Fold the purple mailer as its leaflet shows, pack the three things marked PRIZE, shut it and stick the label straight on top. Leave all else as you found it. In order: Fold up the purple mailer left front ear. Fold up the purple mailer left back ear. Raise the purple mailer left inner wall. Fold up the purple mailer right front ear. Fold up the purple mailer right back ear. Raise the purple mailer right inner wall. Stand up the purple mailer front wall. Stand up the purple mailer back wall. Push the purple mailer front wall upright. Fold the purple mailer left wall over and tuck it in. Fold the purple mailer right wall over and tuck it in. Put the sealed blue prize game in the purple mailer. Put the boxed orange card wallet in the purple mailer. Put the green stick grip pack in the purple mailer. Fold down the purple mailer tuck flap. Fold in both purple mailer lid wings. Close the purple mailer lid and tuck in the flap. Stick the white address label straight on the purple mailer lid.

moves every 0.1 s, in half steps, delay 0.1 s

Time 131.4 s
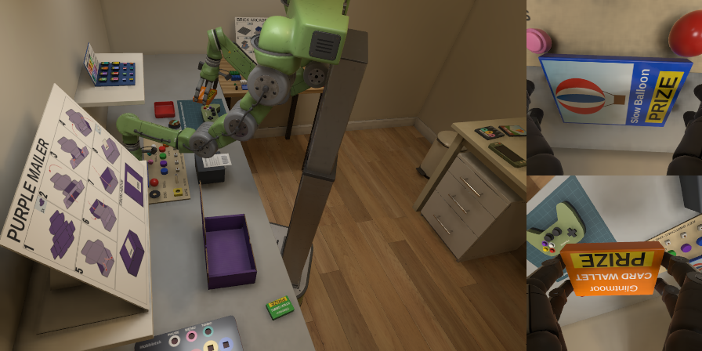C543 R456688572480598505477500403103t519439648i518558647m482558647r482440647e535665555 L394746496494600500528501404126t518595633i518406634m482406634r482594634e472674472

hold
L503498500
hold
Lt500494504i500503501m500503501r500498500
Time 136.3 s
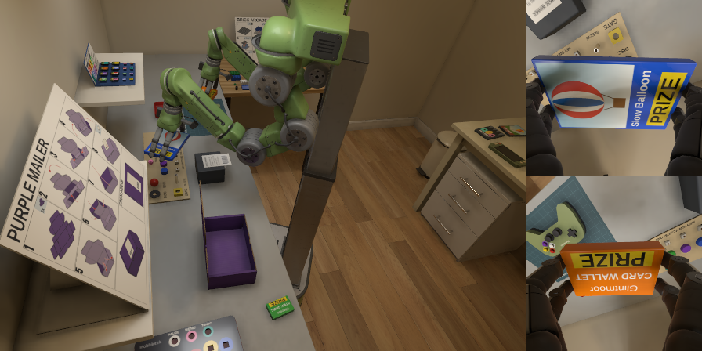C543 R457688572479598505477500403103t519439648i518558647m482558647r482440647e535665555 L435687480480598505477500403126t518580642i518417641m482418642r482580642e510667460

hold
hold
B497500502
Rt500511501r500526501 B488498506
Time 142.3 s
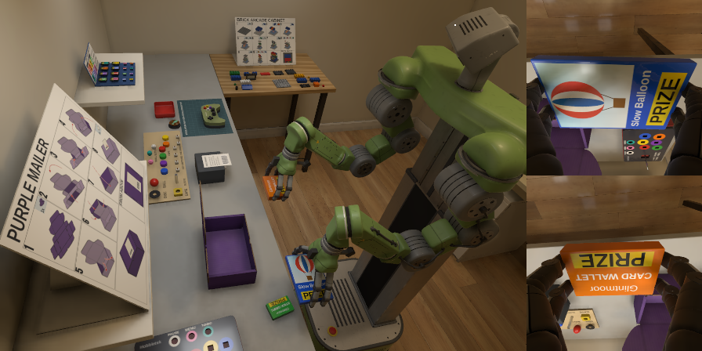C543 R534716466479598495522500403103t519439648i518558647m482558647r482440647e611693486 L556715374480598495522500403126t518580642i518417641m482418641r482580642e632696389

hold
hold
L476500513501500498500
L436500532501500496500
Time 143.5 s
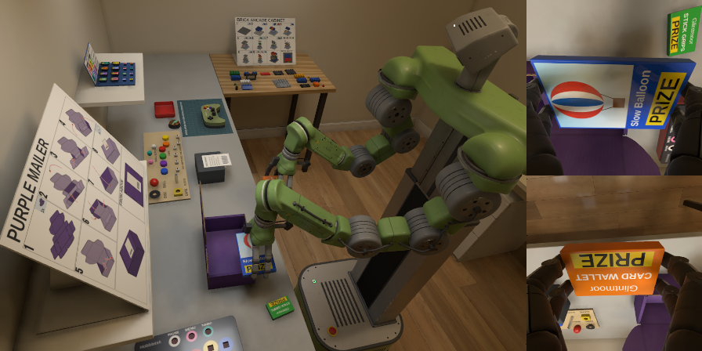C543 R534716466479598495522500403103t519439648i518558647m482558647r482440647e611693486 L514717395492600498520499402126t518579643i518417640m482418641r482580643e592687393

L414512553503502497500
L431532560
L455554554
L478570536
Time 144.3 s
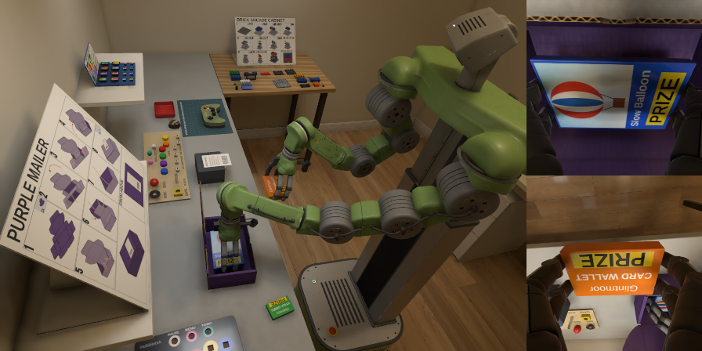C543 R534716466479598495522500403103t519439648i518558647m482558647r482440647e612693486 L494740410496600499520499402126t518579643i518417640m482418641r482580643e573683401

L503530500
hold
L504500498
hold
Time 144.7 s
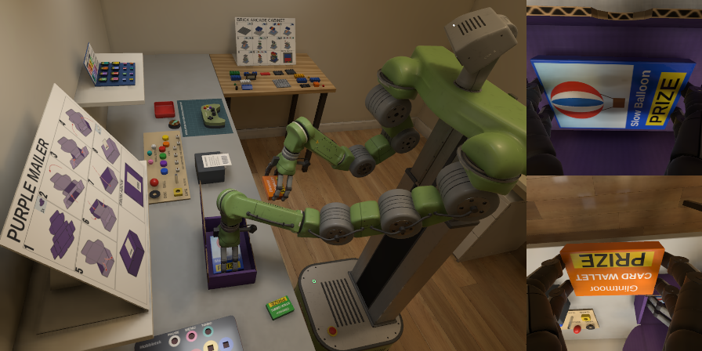C543 R534716466480598495522500403103t519439648i518558647m482558647r482440647e612693486 L494746410495600499520500402126t518579643i518417640m482418641r482580643e574684400

hold
hold
L501500498
L500498497
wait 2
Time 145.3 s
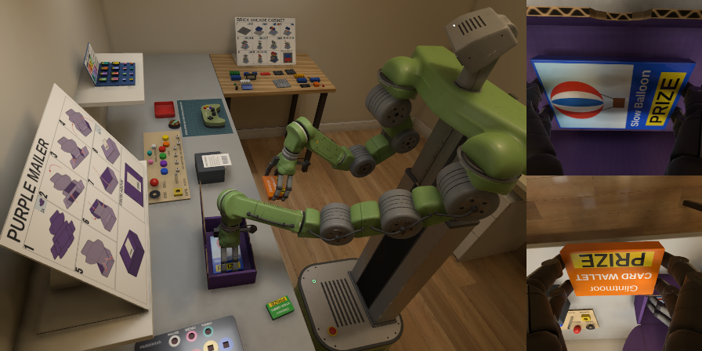C543 R534716466480598495522500403103t519439648i518558647m482558647r482440647e612693486 L494746410495600499520500402126t518579643i518417640m482418641r482580643e574684400

hold
Lt500490504i500516507m500514506r500484506
Lt500497501i500504502m500504502r500496502
Lt500501500i500499500m500499500r500501500
L504492498t500501499i500499499m500499499r500501499
L504470498t500502499i500499499m500499499r500501499
L501442498t500502498i500498498m500498498r500502498
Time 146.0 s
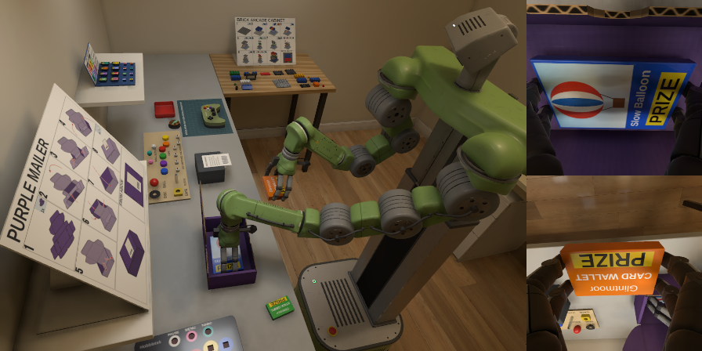C543 R534716466480598495522500403103t519439648i518558647m482558647r482440647e612693486 L494745410495600499520500402126t518581642i518414639m482415640r482582642e574684400

L501416498t500508494i500494495m500494495r500507495
R500498494 L505402497t500508495i500494496r500508495
R476498467e469488487 L522414487499498502500t500506496i500497498m500495497r500507496e493484499
R450496435 L540438471499494502500
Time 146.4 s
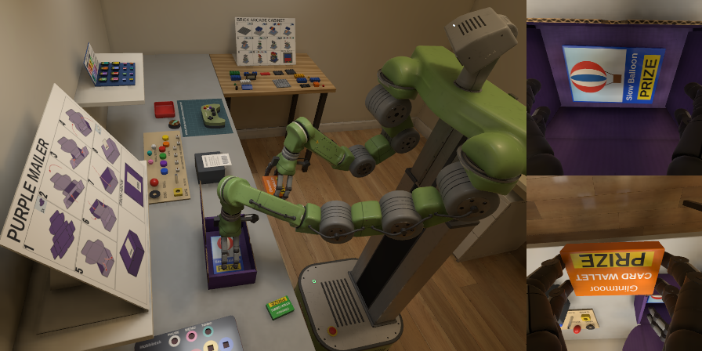C543 R534716466480598495522500403103t519439648i518558647m482558647r482440647e611693486 L494729410494600499520500402126t518588637i518410636m482411637r482587638e573682400

R438496419501502498500 L562468451499492504500t500501499
R437496416 L581494435498490506500t500501500i500499500r500501499
R439494417 L588502430496488505500r500501499
R439492417499500502500 L590500430497488503500
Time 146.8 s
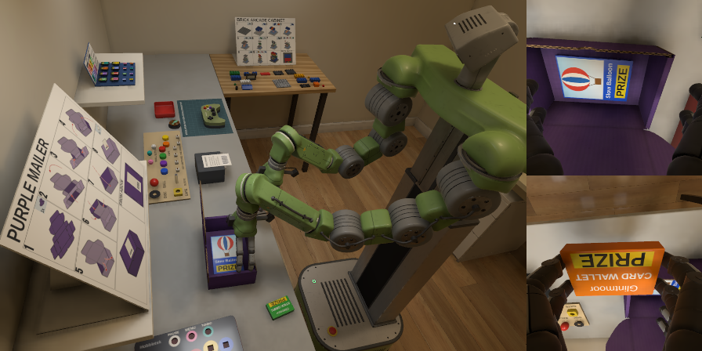C543 R521716451482598496521501402103t519439648i518558647m482558647r482440647e596690478 L506720400490599498525500403126t518591635i518409635m482408635r482591636e583689396

R439492417497502500500 L591500433497488503500
R439494420 L588502433496488505500
R438496422500500500500 L588502433496488505500
R439498420 L589502431496488505500
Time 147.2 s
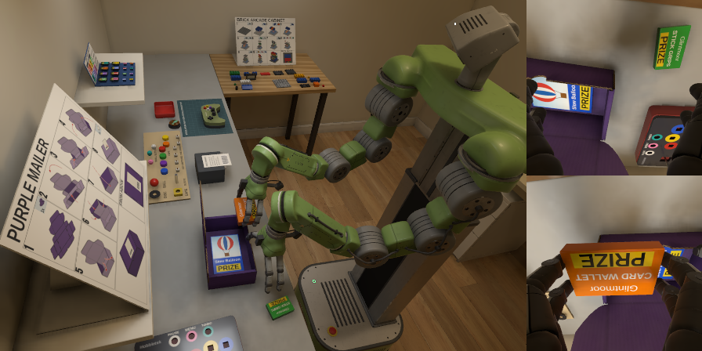C543 R507715433482598497520500402103t519439648i518558647m482558647r482440647e580686467 L525720385485599495534500406126t518591635i518408635m482408635r482591635e601697390

R452510420 L589502431496488505500
R468530423 L582502436497488503500
R483550439 L552502460
R494566461 L520502488498498499500
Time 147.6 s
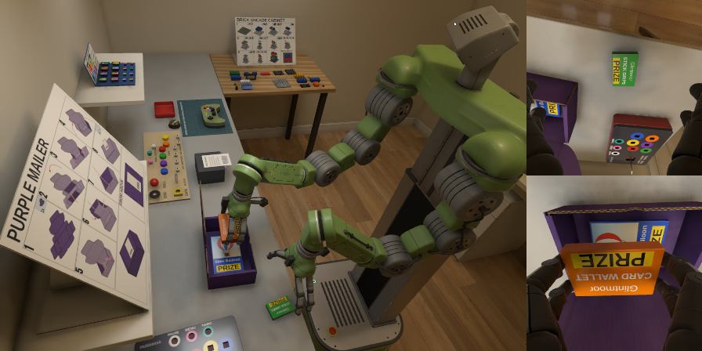C543 R496719416484599498521501402103t519439648i518558647m482558647r482440647e569681456 L543720370481598492542501409126t518591635i518408635m482408635r482591635e619701387

R497576482
R498578496 L500500503
R502560501
R503536503
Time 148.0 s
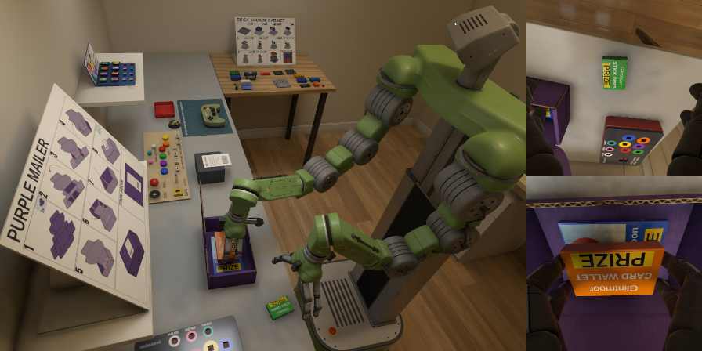C543 R495735410483599497521501402103t519439648i518558647m482558647r482440647e569686454 L545721369481598491543500410126t518591635i518408635m482408635r482591635e621701387

R503516503
hold
hold
hold
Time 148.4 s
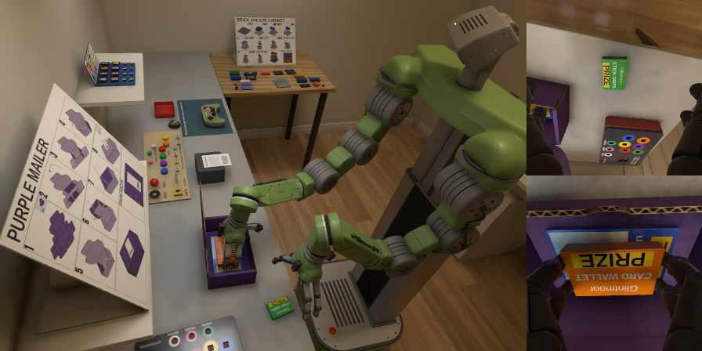C543 R495740410482598497521500402103t519439648i518558647m482558647r482440647e570688455 L545721369482598491543500410126t518591635i518408635m482408635r482591635e621701387

hold
R503498503
L500498503
R503496503
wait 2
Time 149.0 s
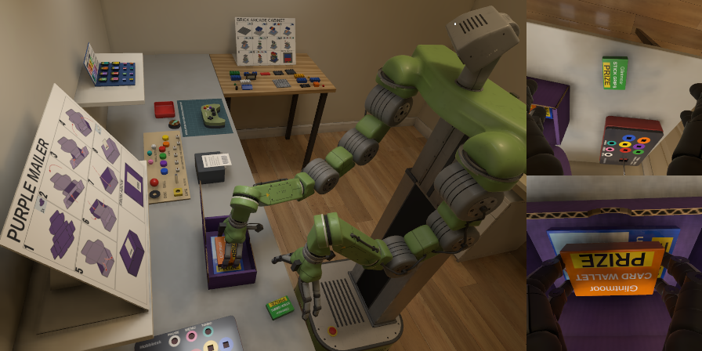C543 R495740410482598497521500402103t519439648i518558647m482558647r482440647e570688455 L545721369482598491543500410126t518591635i518408635m482408635r482591635e620701387

hold
Li500501501m500501501r500499501
Lt500495504i500505504m500505504r500495504
Lt500489508i500512508m500511508r500489508
Lt500485510i500515510m500515510r500485510
Lt500488507i500513508m500513508r500487508
hold
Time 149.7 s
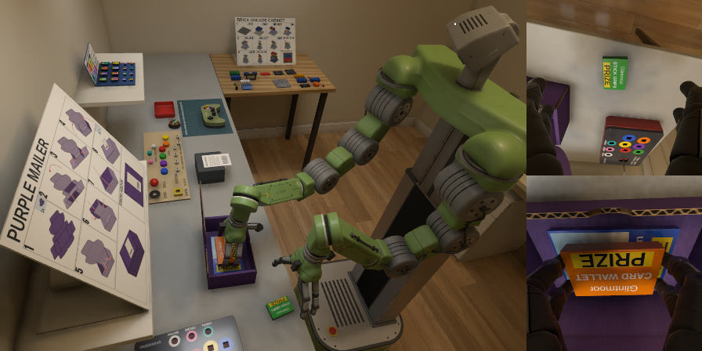C543 R495740410482598497521500402103t519439648i518558647m482558647r482440647e570688455 L545721369482598491543500410126t518581643i518418642m482418642r482582642e620701387

hold
hold
hold
Rt500506501i500489501m500489501r500513502 L498512499t500494500i500506500m500506500r500494500
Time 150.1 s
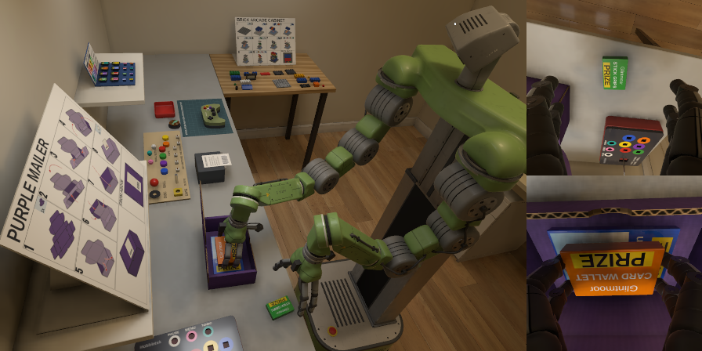C543 R495740410482598497521500402103t519439648i518558647m482558647r482440647e570688455 L545721369482598491543500410126t518574647i518426647m482426647r482574647e620701387

Rt500501500i500500501m500500501r500500501 L494524498t500489500i500512500m500511500r500489500e497510497
R502496501t500499500i500501500m500501500r500499500 L494528498501500498500t500489500i500511500m500511500r500489500e498506499
R502494501t500499500i500501500m500501500r500499500 L494526498t500491499i500510499m500510499r500489499e497504497
R502476501t500498500i500501500m500501500r500499500 L494526498501498498500t500494500i500510500m500510500r500489500e496506499
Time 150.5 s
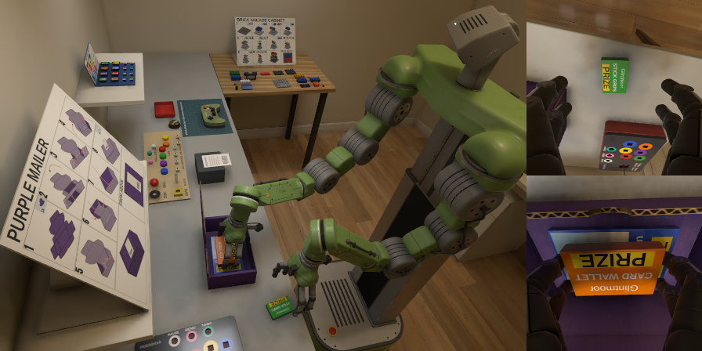C543 R495739410482598497521500402108t519437647i518561647m482561647r482437647e570688455 L544726368483598492543500410109t518562647i518438647m482437647r482562647e620702387

R502452501t500498500i500502500m500502500r500498500 L494528498t500495500i500511500m500510500r500489500
R502428501500502500500t500492500i500509500m500510500r500491500 L494528498500500497500t500494500i500512500m500511500r500488500
R502414507i500509500r500492500 L494526498t500493500i500511500m500511500r500488500
R504424529502496501500t500496499r500496499 L494526498501500498500t500492500i500510500m500511500r500495500
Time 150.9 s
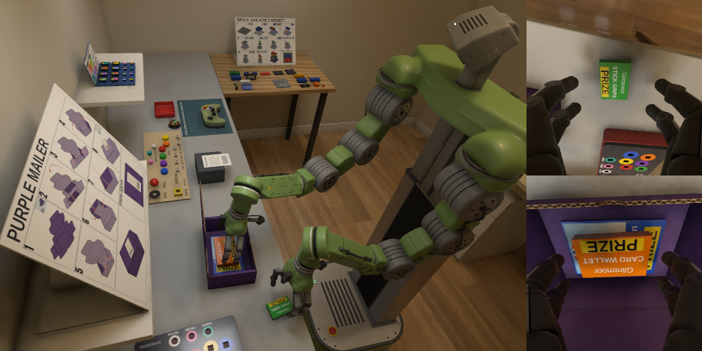C543 R495728410482598496520500402120t519431647i518567647m482568647r482431647e569685454 L542732367485599492544500410087t518554647i518451647m482450647r482548647e620704387

R505444556502492504500 L494526498t500492500i500505500m500504500r500495500
R505462578500488506500 L496524499501500498500t500492500i500504500m500504500r500496500
R506470589502486507500 L497520500t500502500r500498500
R507474595502486507500r500499500 L500518500t500499500i500510499m500510499r500491499
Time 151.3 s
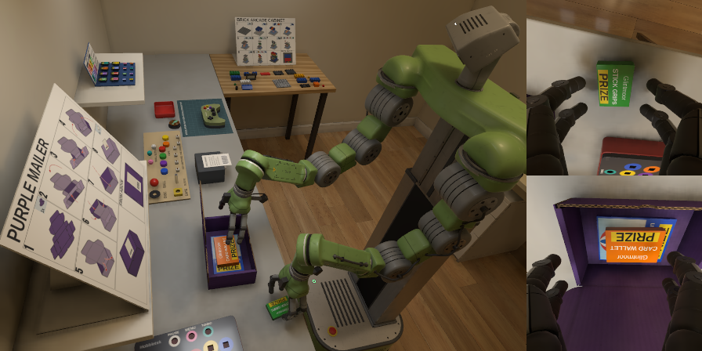C543 R496716423478598495527501404126t519429647i518571647m482571647r482429646e571684460 L540738366486599493544500410070t518545647i518458647m482458647r482542647e619706386

R508474596504486508500 L500516500i500501500m500501500r500499500
R508476596505486507500 L500516500t500495500m500499500
R507476595503486505500 L500516500t500495500i500496500
R504474595502486507500 L500516500
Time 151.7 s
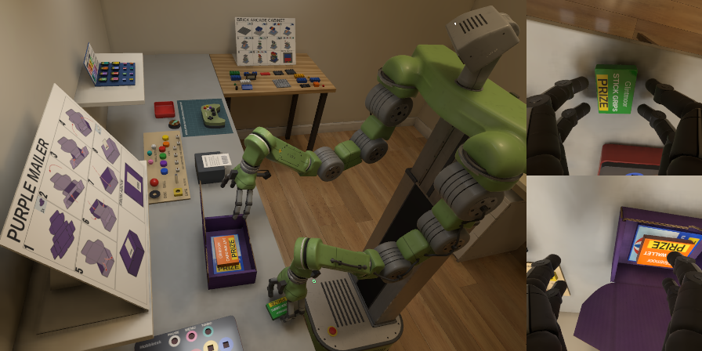C543 R497710444473596494537505407126t519429646i518571647m482571647r482428646e577687470 L540742366486599493544500410066t518543647i518461647m482460647r482540647e619708386

R505476588504488508500 L500514500
R506486555 L502508501
R503496518503498500500
R502500501
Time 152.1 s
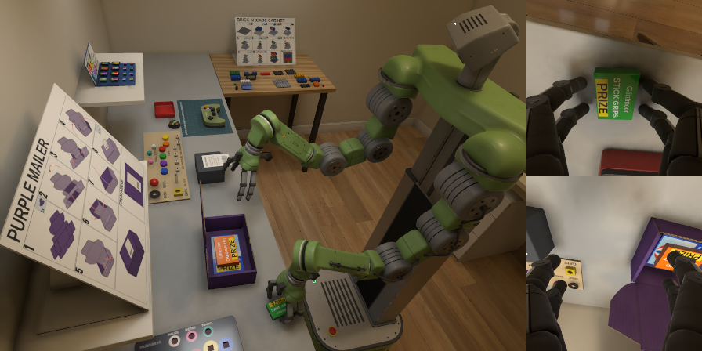C543 R498706458469595493543508410126t519429646i518571647m482571647r482428646e581688478 L540745366486599493544500410065t518541647i518460646m482460647r482540647e620708386

hold
R501498498500500500500
R503498500 L503500500
Lt500494500i500506500m500506500r500494500
Lt500489500i500511500m500511500r500489500
